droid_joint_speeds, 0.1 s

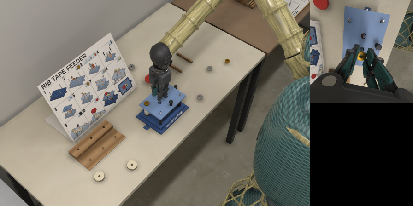R joints 129 26 55 113 -62 -65 0, 644 -19 163, 0 0 -100, -94 35 0, 20. Torso joints 571. Base. Camera 154 985 1486, 28 -56 -78, -89 -46 0

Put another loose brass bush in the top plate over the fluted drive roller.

[-0.02, -0.01, -0.03, 0.01, -0.02, 0.03, 0.01, 0.91, 0.000, 0.000, 0.000, 0.00]
